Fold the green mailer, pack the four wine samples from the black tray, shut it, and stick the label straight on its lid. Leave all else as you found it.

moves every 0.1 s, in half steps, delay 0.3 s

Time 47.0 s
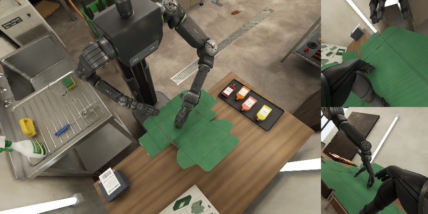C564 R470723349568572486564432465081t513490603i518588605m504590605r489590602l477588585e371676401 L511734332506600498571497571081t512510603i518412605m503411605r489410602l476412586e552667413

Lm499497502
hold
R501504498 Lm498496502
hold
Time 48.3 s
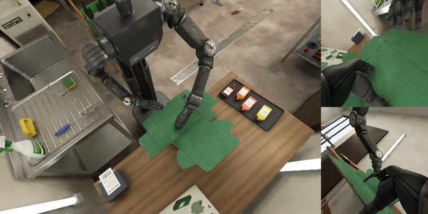C564 R475729356571567479564426481081t513490603i518588605m504590605r489590602l477588585e379679405 L511735331501600495573503568081t512511603i518411604m504413606r489410602l476412586e551667413

Lm496490500
Lm496489499
hold
Lm496488499
hold
Lm496488499
hold
Lm496487499
Lm496487498
Lt501500500m496486498
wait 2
Lm499499501
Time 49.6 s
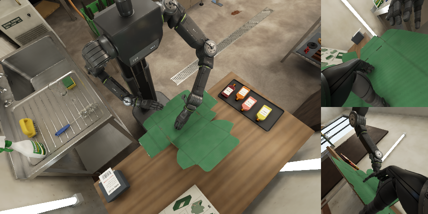C564 R475729356571567479564426481081t513490603i518588605m504590605r489590602l477588585e379679405 L511735331501600496573502568081t513512603i518411604m501403604r489410602l476412586e551668413

Lt500497500m500504502
Lt500496500m500506502
Lt501494501m501509502
Lt501493502m502511503
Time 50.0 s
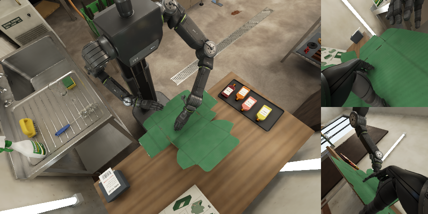C564 R475729355571567479564426481081t513490603i518588605m504590605r489590602l477588585e379679405 L511736331502600497573501568081t513513602i518410604m500398603r489410602l476412586e551668412

Lt501493502m502513503
Lt501493502m503514503
Lm503515504
Lt500493502m503517504
Lm503518504
